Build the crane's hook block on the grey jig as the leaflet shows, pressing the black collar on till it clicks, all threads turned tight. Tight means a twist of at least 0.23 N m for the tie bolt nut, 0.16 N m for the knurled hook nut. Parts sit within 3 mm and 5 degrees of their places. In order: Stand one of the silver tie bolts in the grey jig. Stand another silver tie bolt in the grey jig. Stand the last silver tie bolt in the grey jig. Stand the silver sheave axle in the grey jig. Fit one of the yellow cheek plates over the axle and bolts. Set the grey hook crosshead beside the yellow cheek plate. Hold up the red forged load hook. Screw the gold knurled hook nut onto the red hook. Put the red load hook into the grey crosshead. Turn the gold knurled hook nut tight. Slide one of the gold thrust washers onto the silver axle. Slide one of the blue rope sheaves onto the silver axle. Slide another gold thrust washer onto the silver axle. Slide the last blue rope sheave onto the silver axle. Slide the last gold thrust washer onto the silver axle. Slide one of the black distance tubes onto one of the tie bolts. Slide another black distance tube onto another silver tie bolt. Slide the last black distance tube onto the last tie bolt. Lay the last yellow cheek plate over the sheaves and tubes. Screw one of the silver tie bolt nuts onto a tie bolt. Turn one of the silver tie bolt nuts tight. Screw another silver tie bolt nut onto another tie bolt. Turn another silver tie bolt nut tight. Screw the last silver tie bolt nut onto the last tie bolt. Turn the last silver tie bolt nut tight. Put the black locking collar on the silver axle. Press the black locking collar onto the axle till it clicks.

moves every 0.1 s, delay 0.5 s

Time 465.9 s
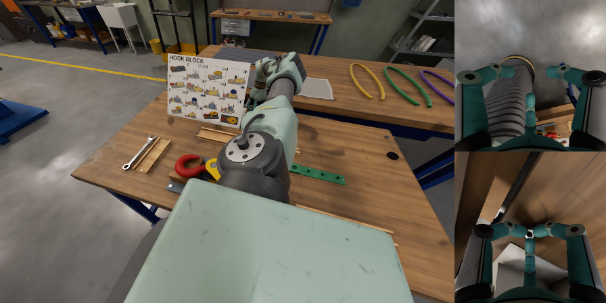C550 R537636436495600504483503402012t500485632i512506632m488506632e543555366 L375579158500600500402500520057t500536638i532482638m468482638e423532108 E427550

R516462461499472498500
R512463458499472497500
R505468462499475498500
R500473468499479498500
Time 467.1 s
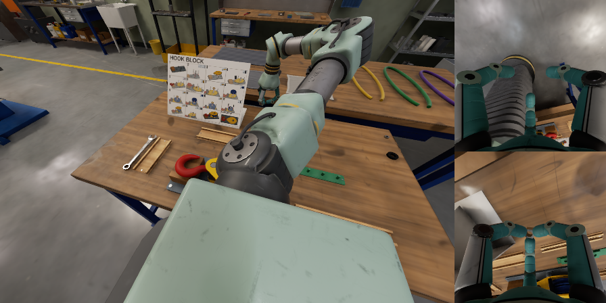C550 R543610414500600500539500408012t500485632i512506632m488506632e566533350 L375579158500600500402500520057t500536638i532482638m468482638e423532109 E427550

B477504485
B465506476
B454508469
B445510463
B437512459
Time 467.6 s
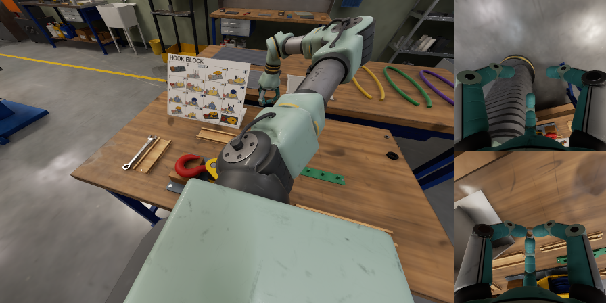C550 R544610414500600500539500408012t500485632i512506632m488506632e566533349 L375579158500600500402500520057t500536638i532482638m468482638e423532108 E427550

R499498499500499500500 B433513455
B431514454
B432513454
B435513456
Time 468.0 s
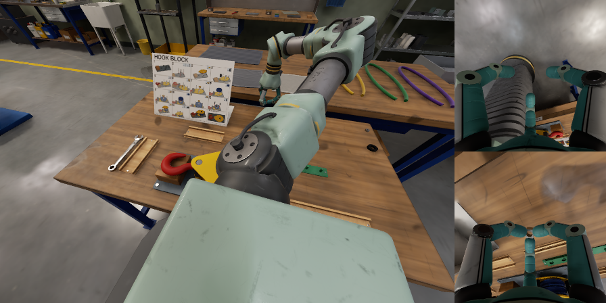C550 R545610413500600500539500408012t500485632i512506632m488506632e568533348 L376579158500600500402500520057t500536638i532482638m468482638e425532107 E427550

B440511459
R499499499 B447510464
B456508470
B468506478
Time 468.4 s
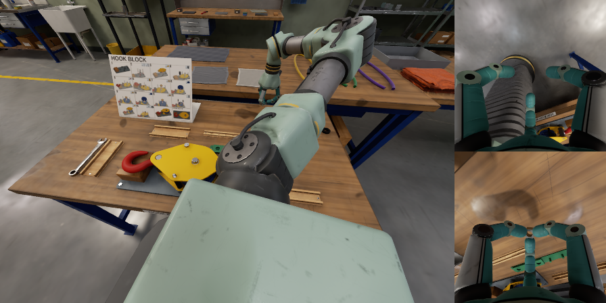C550 R544610413500600500540500408012t500485632i512506632m488506632e566533349 L375579158500600500402500520057t500536638i532482638m468482638e423532108 E427550

B480503486
hold
hold
hold
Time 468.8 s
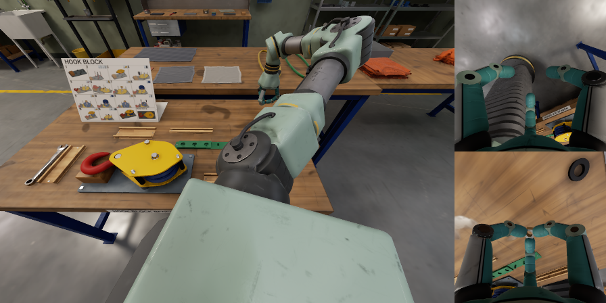C550 R543610414500600500540500408012t500485632i512506632m488506632e564533350 L374579158500600500402500519057t500536638i532482638m468482638e422532109 E427550

hold
hold
hold
hold
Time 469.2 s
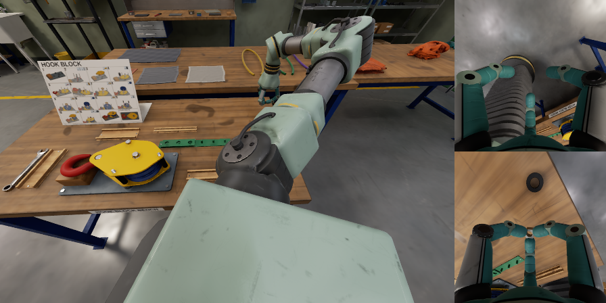C550 R543610414499600500540500408012t500485632i512506632m488506632e564533351 L374579159500600501402500519057t500536638i532482638m468482638e421532109 E427550

hold
hold
R489498493500493500500i493496495m506498497
R477497486500486500500
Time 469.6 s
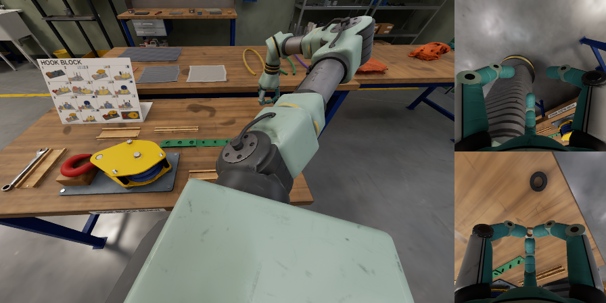C550 R544610414500600500540500408012t500485632i512506632m488506632e566533349 L375579158500600500402500520057t500536638i532482638m468482638e424532108 E427550

R460496479500477500500
R446495477500470500500
R435495478500465500500t500503498i495497496m504499498
R429495482500463500500e480501516
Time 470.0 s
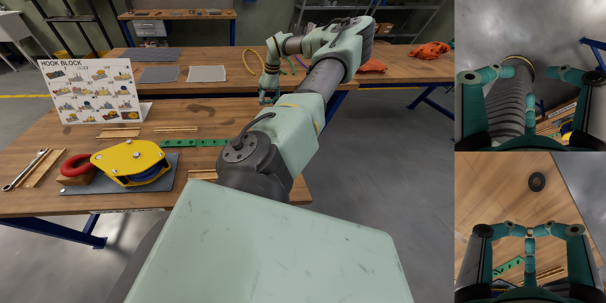C550 R543610414500600500540500408012t500485632i512506632m488506632e566533350 L375579158500600500402500519057t500536638i532482638m468482638e423532109 E427550

R427495485500462501500e475505520
R427495488500462501500e471510523
R427495489500462501500
R427495489500462500500
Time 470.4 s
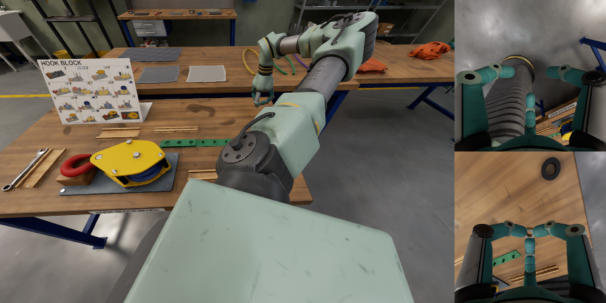C550 R533609409500600500557500418012t500485632i512506632m488506632e565531349 L375579158500600500402500520057t500536638i532482638m468482638e423532108 E427550

R426495488500462500500
R426496486500462500500
R427496484500462501500
R428496482500462501500
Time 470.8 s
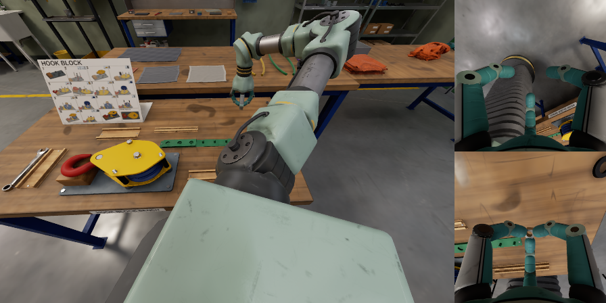C550 R511608404500600500585500447012t500485632i512506632m488506632e558531355 L375579158500600500402500520057t500536638i532482638m468482638e423532108 E427550

R429495479500462501500
R431496476500462501500e441576520
R433496472499463501500e436576514
R433496468499463501500m505499498e433558508
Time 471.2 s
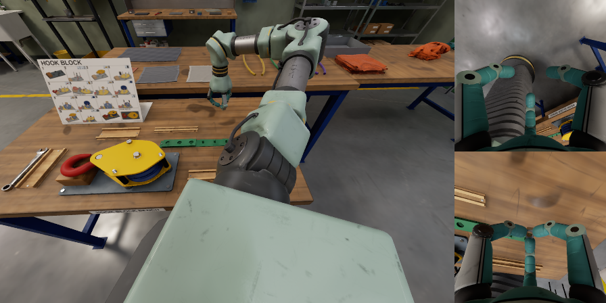C550 R488607401501600500599499486012t500485632i512506632m488506632e546536363 L375579158500600500402500520057t500536638i532482638m468482638e423532108 E427550

R434494463500463501500m504499498e434532504
R435493458501462500500e437510502
R440493453501461500500e443497500
R445494449501461500500e446492498
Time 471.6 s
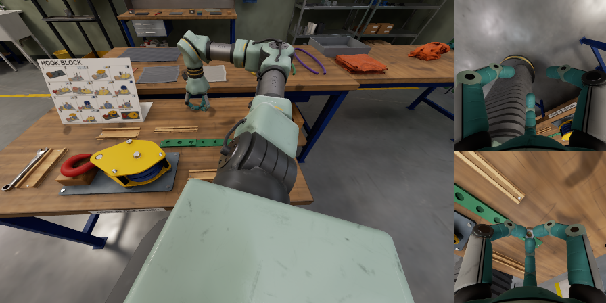C550 R465606395501600500596499528012t500485632i512506632m488506632e531551370 L375579158500600500402500520057t500536638i532482638m468482638e423532108 E427550

R450494445500461501500e449492496
R454495441500462501500e451492494
R460496437500462501500e452493492
R465496434500462501500e453494490
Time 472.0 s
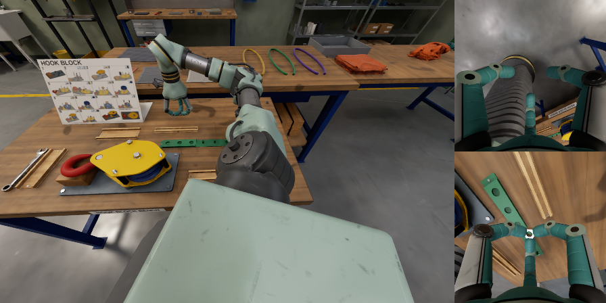C550 R444606384500600499577500564012t500485632i512506632m488506632e511566372 L375579158500600500402500520057t500536638i532482638m468482638e424532108 E427550

R470497431500462500500e456495489
R475498429500462500500e456498487
R479499428499462500500e454500484
R482500427499462500500e454501482
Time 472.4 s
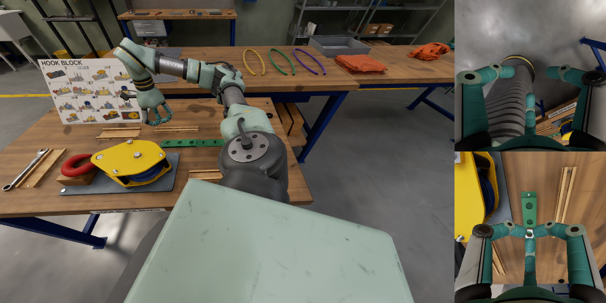C550 R428605368500600500544500590012t500485632i512506632m488506632e495564371 L375579158500600500402500520057t500536638i532482638m468482638e424532108 E427550

R483501429499463500500e453502479
R483503434500465500500e455503478
R482503446500471501500
R482504460500477501500
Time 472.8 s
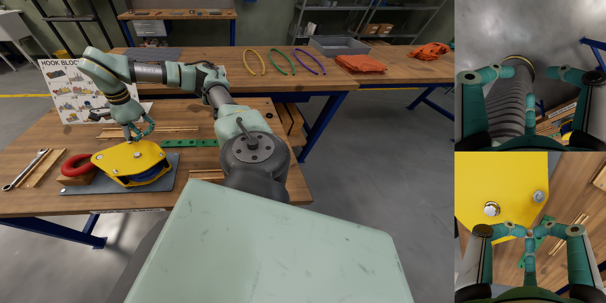C550 R417604347500600501504499600012t500485632i512506632m488506632e482562368 L375579158500600500402500520057t500536638i532482638m468482638e424532108 E427550

R487503476499486500500
R493501489499493500500
hold
R501499500
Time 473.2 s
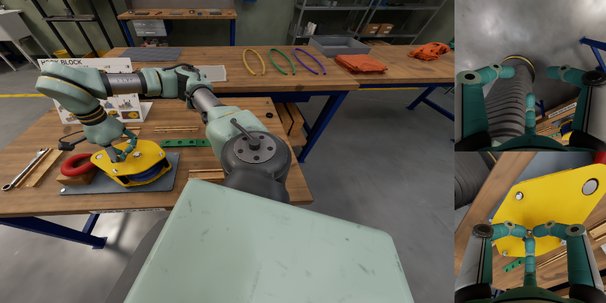C550 R411604324500600500464500593012t500485632i512506632m488506632e468562362 L375579158500600500402500520057t500536638i532482638m468482638e424532108 E427550

hold
hold
hold
hold
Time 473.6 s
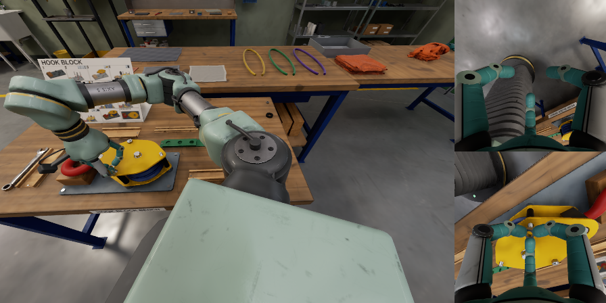C550 R406606314500600500446500584012t500485632i512506632m488506632e459562358 L376579158500600500402500520057t500536638i532482638m468482638e424532109 E427550

R502500501
hold
hold
R502499501
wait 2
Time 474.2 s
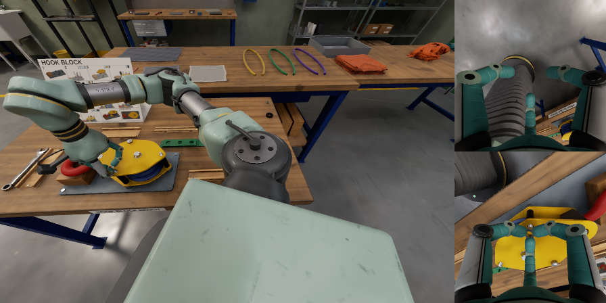C550 R406606314500600500446500584012t500485632i512506632m488506632e459562358 L376579158500600501402500520057t500536638i532482638m468482638e424532108 E427550

R501498502
R501499503
R501501503
R502505503
R502509502
R502511501
R501509500
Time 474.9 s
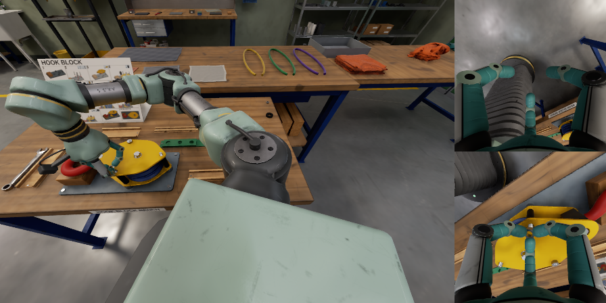C550 R407606314500600500446500584012t500485632i512506632m488506632e460562358 L376579158500600500402500520057t500536638i532482638m468482638e424532108 E427550

hold
Rm505496497
Ri494495496m506495496
hold
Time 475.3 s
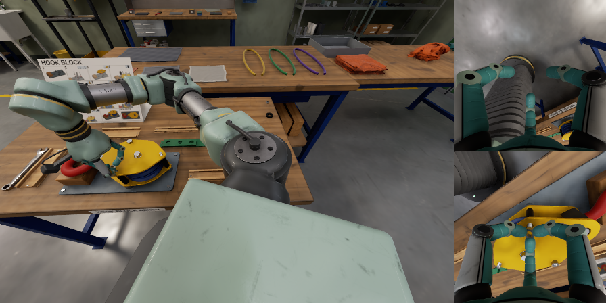C550 R407607315500600500446500584012t500485632i512506632m488506632e460563358 L376579158500600500402500520057t500536638i532482638m468482638e424532108 E427550

hold
R502504501500521499500t500504500i492495495m508495495
R502503501500543499500i492494495
R502504500500561499500e499510498
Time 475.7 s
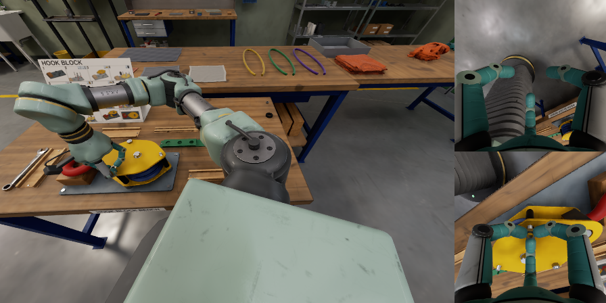C550 R406608315500600500446500584012t500486630i512507632m488508632e460564358 L375579158500600501402500519057t500536638i532482638m468482638e424532109 E427550

R502504500500569500500e500507499
R503504500501571500500e498503498
R503504500501572500500e499504499
R503502499500573500500e498504498
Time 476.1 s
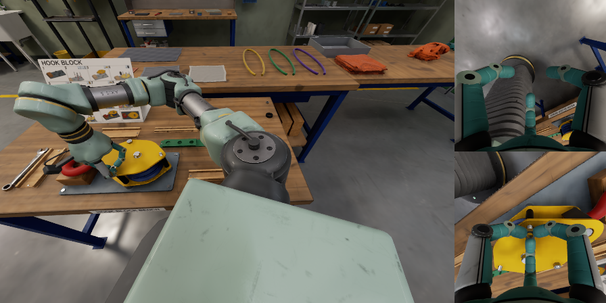C550 R406608315500600500453500588012t500485630i512507631m488507632e460564358 L375579158500600501402500520057t500536638i532482638m468482638e424532109 E427550

R502500499500573500500e499503499
R502500499500573500500e499502499
R501500499500572500500e497500498
R501500499500572500500e498499499
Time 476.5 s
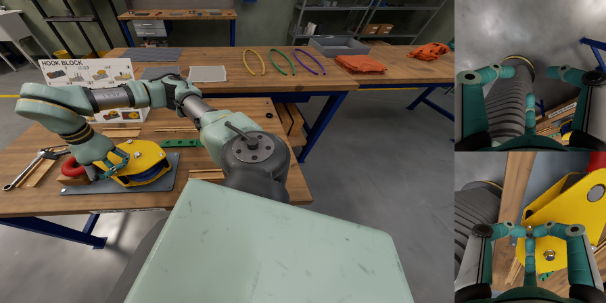C550 R407609315500600500523500597012t500484632i512505632m489506632e460566358 L375579158500600500402500520057t500536638i532482638m468482638e424532109 E427550

R501500499500572500500
R501500500500572500500e497501498
R500500500500573500500e497501498
R500500500500572500500e497499498
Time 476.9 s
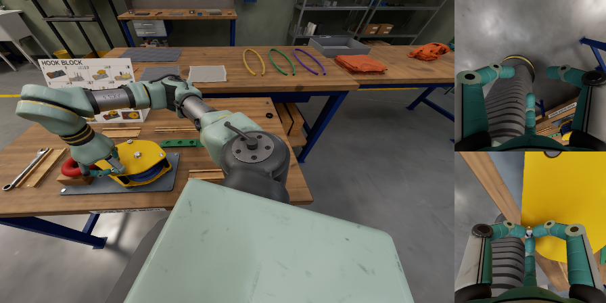C550 R407610315500600500585500553012t500484632i512505632m489506632e460567358 L375579158500600500402500520057t500536638i532482638m468482638e424533108 E427550

R500500500500572500500e497499498
R500500500500572500500e499502499
R500501501499572500500e499501499
R500500501499572500500e499501499
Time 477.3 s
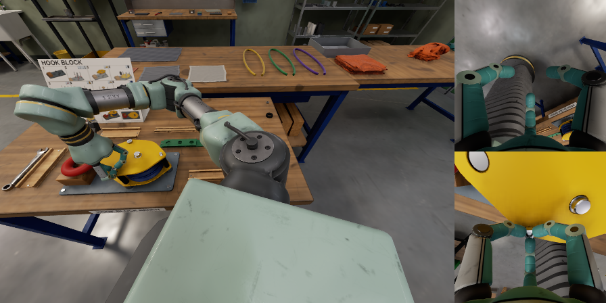C550 R407609314500600500598500479012t500485632i512505632m489506632e460567357 L375579158500600501402500520057t500536638i532482638m468482638e424532108 E427550

R500500501500572500500e500501500
R500500502500572500500e499502499
R500501502500572500500e499503499
R500501502500572500500t500506497i492496494m507494495e500502500
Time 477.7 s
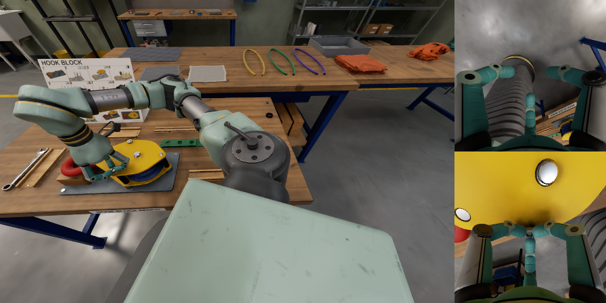C550 R406609314500600501555501417012t500485632i512506632m489506632e459567357 L375579158500600500402500520057t500536638i532482638m468482638e424532109 E427550

R500501502500572500500e500502500
R501500502500572500500
R501500502500568500500t500504498i494496496m505496497
R501500502500551500500t500501500i498499499m502499499
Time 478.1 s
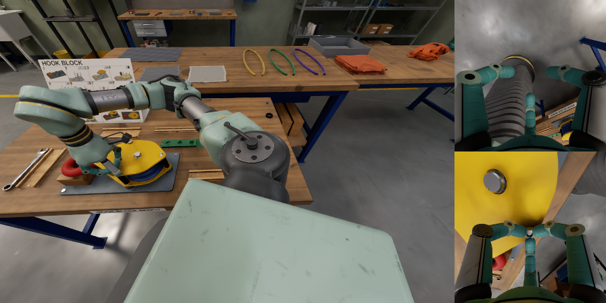C550 R406610314500600500481500402012t500485632i512506632m489507632e459567357 L375579158500600501402500520057t500536638i532482638m468482638e424533109 E427550

Rt500499500i501500500m499500500
Rt500498500i502501500m498501500
Rt500496500i502502500m497501500
R501500501t500495500i503502500m496502500
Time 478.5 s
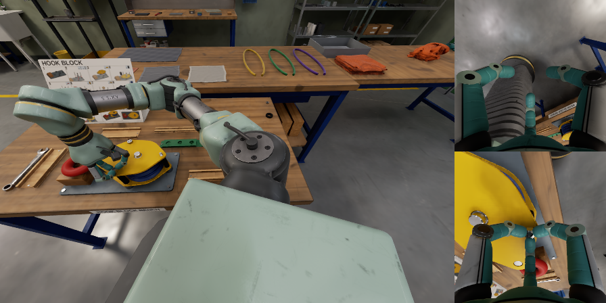C550 R406610315500600501418500443012t500485632i512506632m489506632e459567357 L375579158500600501402500520057t500536638i532482638m468482638e424533109 E427550

Ri504503500m495503500
Rt500498501i504504500
Ri502502500
Ri500501500
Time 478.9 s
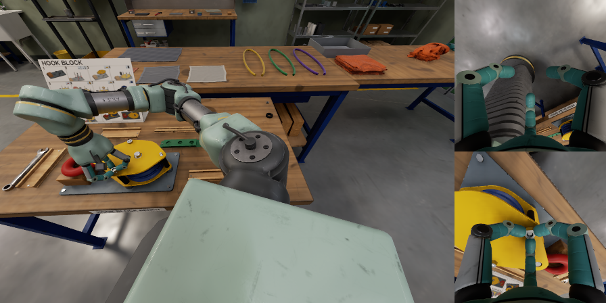C550 R406610315501600501403501474015t500483632i515507632m487507632e459570357 L375579158500600500402500520057t500536638i532482638m468482638e424532108 E427550

R501499500499496500500
R501499500499478500500
R501499500500456500500
R501498499500438501500
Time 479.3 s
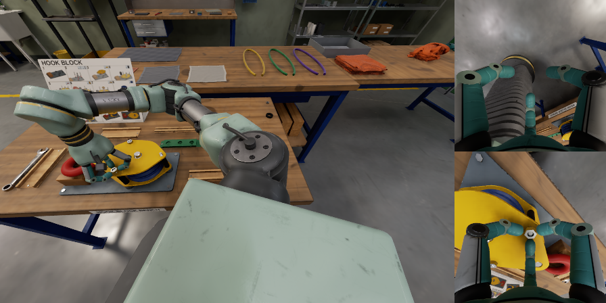C550 R406610315500600500403501474025t500479632i519510632m483510632e459570356 L376579158500600500402500520057t500536638i532482638m468482638e424532108 E427550

R501498499500429501500
R502498499500426500500
R502499499500425500500
R502499499500424500500
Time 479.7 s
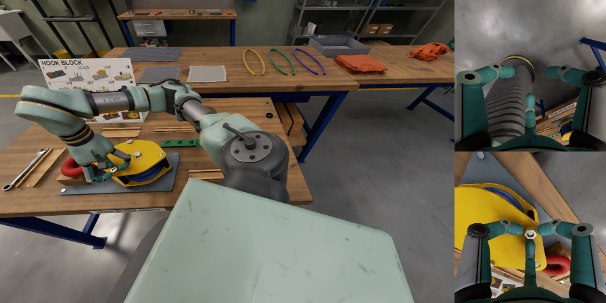C550 R406610315501600500407501464026t500479633i518511632m482510632e459570357 L376579158500600500402500520057t500536638i532482638m468482638e424532108 E427550

R502499499500424500500
R502499500500424500500
R503499500500425500500
R503499500499425500500
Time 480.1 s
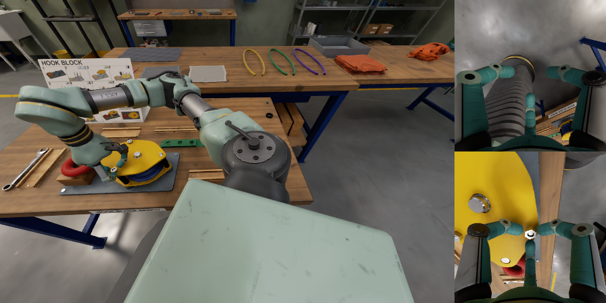C550 R406610314500600500456500410026t500479633i518511632m482510632e460564358 L376579158500600500402500520057t500536638i532482638m468482638e424533108 E427550

R503498500499425500500
R502498501500425500500
R502498501500425500500
R502499501500425500500
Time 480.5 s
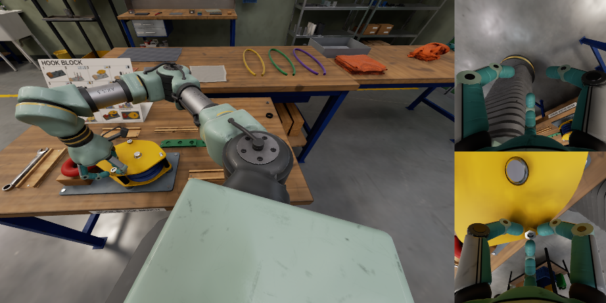C550 R406610314500600500535500406026t500479633i518511632m482510632e460558358 L376579158500600500402500520057t500536638i532482638m468482638e424533108 E427550

R502499501500425500500
R502499501500424500500
R501498502500424500500
R501498502499424500500
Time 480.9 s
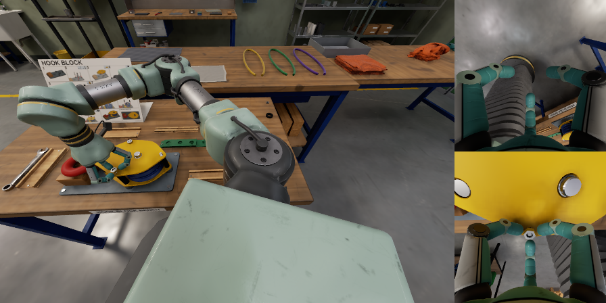C550 R407610314500600500592500461026t500479633i518511632m482510632e461553359 L376579158500600500402500520057t500536638i532482638m468482638e424532108 E427550

R501499502499425500500
R501499501499425500500
R501499501500425500500
R501498501500425501500
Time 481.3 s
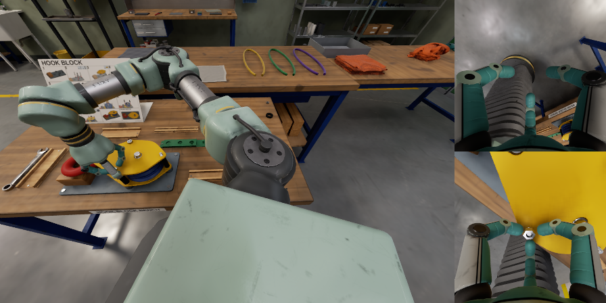C550 R407610314500600500592499540026t500479633i518511632m482510632e461549359 L376579158500600500402500520057t500536638i532482638m468482638e424532108 E427550

R500499501500424501500
R500499501500424500500
R500499501500428500500
R500498500500447500500
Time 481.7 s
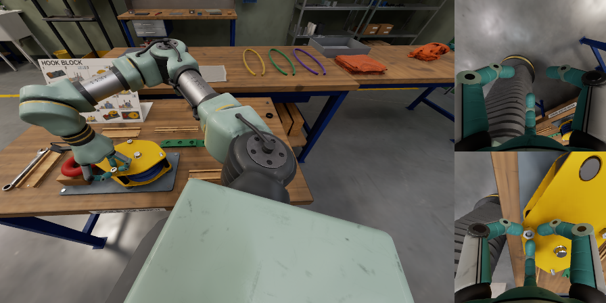C550 R407610315500600500534500594026t500479633i518511632m482510632e462544359 L376579158500600500402500520057t500536638i532482638m468482638e424532108 E427550

hold
hold
hold
R501499501500499500500
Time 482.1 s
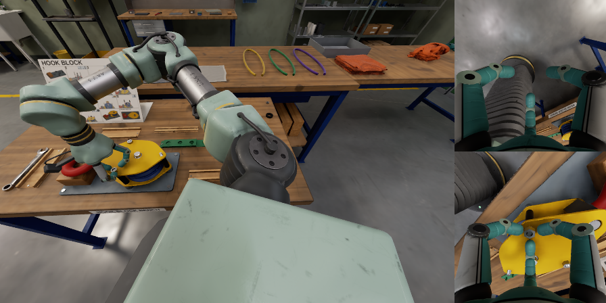C550 R407610315500600500455500589026t500479633i518511632m482510632e462541358 L376579158500600500402500520057t500536638i532482638m468482638e424532108 E427550

hold
hold
hold
R501499499500497500500t500505500i496498500m504498500
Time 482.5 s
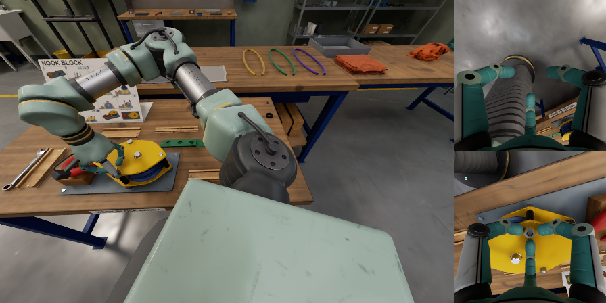C550 R406610315500600500426500568026t500479633i518511632m482510632e462539357 L376579158500600500402500520057t500536638i532482638m468482638e424533108 E427550

R501499498500498500500
R501499498500516500500t500505500i496498500m504498500
R501499499500539500500t500499500i496498500m504497500
R501499500500558500500i496498500m504497500
R501499501500568500500i496497500m504498500
R502499500500571500500t500503498i498499498m502499498
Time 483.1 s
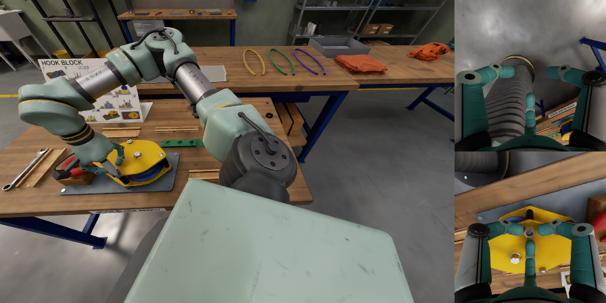C550 R406610315500600500426500567024t500480633i518510632m483510632e462539357 L376579158500600500402500520057t500536638i532482638m468482638e424532108 E427550

R502500500500572500500t500508496i494497495m506496495
R502500500500572500500t500511494i490495492m510493491
R502499500500572501500i489494492m511492491
R502499500500573500500i490493492
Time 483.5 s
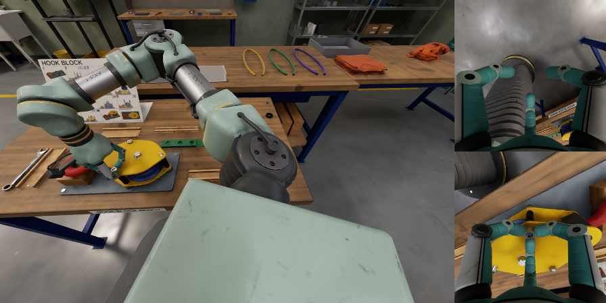C550 R406610315500600500448500585016t500482633i513508633m487507633e461540357 L376579158500600501402500520057t500536638i532482638m468482638e424533108 E427550

R502499500500573500500m511491491
R501499500500573500500
R501499500501572500500
R501499500501572500500
